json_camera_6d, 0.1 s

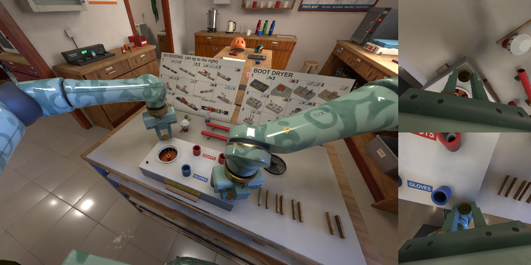R 89 179 385, 0 73 68, 99 -7 8, 29. L -140 15 552, 1 71 70, 94 -26 24, 29. Base. Camera 493, 0 -72 -70
{"right": {"position": [0.089, 0.179, 0.385], "rotation": [-0.107, -0.677, 0.728, 0.994, -0.071, 0.080], "gripper": 0.029}, "left": {"position": [-0.140, 0.015, 0.552], "rotation": [-0.350, -0.655, 0.670, 0.937, -0.255, 0.240], "gripper": 0.029}, "base": [0.000, 0.000, 0.000]}

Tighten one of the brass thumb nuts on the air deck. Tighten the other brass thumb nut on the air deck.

{"right": {"position": [0.089, 0.179, 0.385], "rotation": [-0.106, -0.677, 0.728, 0.994, -0.071, 0.080], "gripper": 0.026}, "left": {"position": [-0.141, 0.015, 0.552], "rotation": [-0.349, -0.655, 0.670, 0.937, -0.254, 0.239], "gripper": 0.027}, "base": [0.000, 0.000, 0.000]}
